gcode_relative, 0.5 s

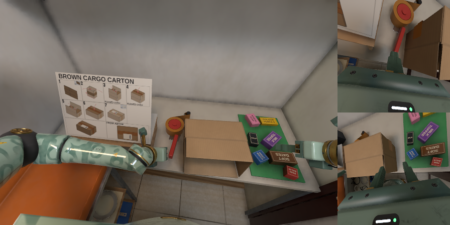R 376 -372 275, 52 24 -82, 9 -97 -22, 49. L 395 70 142, 56 -22 -80, -5 -97 23, 0. Base. Head 5 49. Camera 100 7 732, 66 6 -75, 9 -100 0

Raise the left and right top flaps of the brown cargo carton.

T1 G91 G1 X-26.6 Y26.4 Z-22.0 A-1.7 B-14.3 C-1.7 S48.9
T2 G91 G1 X-21.6 Y-4.6 Z0.3 A2.4 B-16.0 C2.5 S13.0
